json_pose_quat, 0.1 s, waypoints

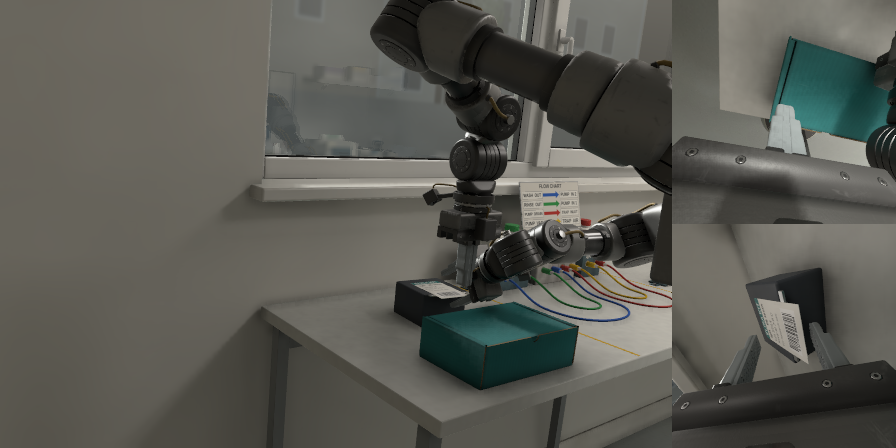R 613 8 892, 82 -11 -57, -56 7 -83, 62. L 444 172 977, 0 0 -100, -3 -100 0, 0. Base. Camera -233 972 1248, 79 -59 -18, -59 -80 7
{"right": {"position": [0.613, 0.008, 0.892], "rotation": [0.306, -0.583, 0.666, -0.352], "gripper": 0.062}, "left": {"position": [0.444, 0.172, 0.977], "rotation": [0.000, -1.000, 0.013, -0.001], "gripper": 0.000}, "base": [0.000, 0.000, 0.000]}

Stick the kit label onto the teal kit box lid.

{"right": {"position": [0.614, 0.008, 0.893], "rotation": [0.306, -0.582, 0.666, -0.352], "gripper": 0.022}, "left": {"position": [0.443, 0.171, 0.977], "rotation": [0.001, -1.000, 0.011, 0.000]}, "base": [0.000, 0.000, 0.001]}
